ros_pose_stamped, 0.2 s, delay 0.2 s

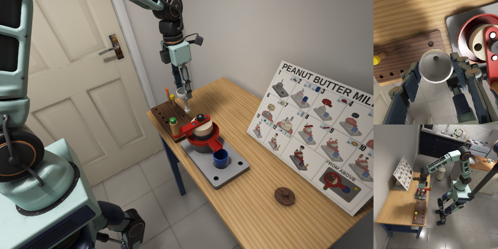R 523 110 217, 0 0 -100, -13 -99 0, 55. Base. Camera 190 -466 640, 36 65 -67, 79 -59 -16
pose: {position: {x: 0.5234, y: 0.1105, z: 0.2173}, orientation: {x: -0.998, y: 0.063, z: -0.002, w: 0.002}}
gripper: {position: 0.0551}
base: {forward: 0.0000, left: 0.0000, turn_left: 0.000}

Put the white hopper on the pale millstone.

pose: {position: {x: 0.5078, y: 0.0428, z: 0.2694}, orientation: {x: -0.998, y: 0.059, z: -0.001, w: -0.002}}
gripper: {position: 0.0505}
base: {forward: 0.0002, left: 0.0002, turn_left: 0.000}
